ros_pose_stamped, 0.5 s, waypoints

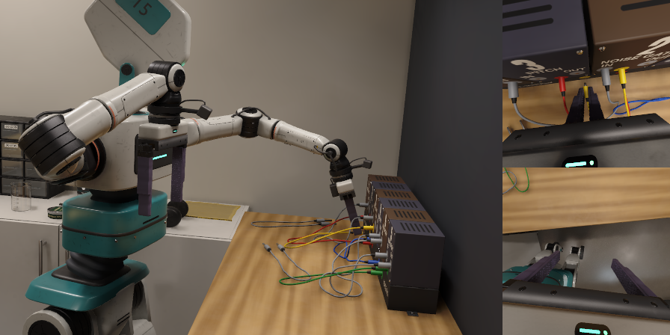R 280 -221 244, 0 0 -100, 0 -100 0, 128. L 578 509 47, 33 9 -94, 24 -97 0, 10. Base. Camera 849 -1320 552, -32 93 -18, 94 34 6
right_pose: {position: {x: 0.2796, y: -0.2207, z: 0.2439}, orientation: {x: -1.000, y: 0.000, z: 0.000, w: 0.000}}
right_gripper: {position: 0.1280}
left_pose: {position: {x: 0.5782, y: 0.5087, z: 0.0469}, orientation: {x: -0.977, y: -0.120, z: -0.172, w: 0.023}}
left_gripper: {position: 0.0102}
base: {forward: 0.0000, left: 0.0000, turn_left: 0.000}

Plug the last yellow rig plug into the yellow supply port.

left_pose: {position: {x: 0.5970, y: 0.5120, z: 0.0455}, orientation: {x: -0.978, y: -0.117, z: -0.170, w: 0.019}}
left_gripper: {position: 0.0000}
base: {forward: 0.0000, left: 0.0001, turn_left: 0.000}
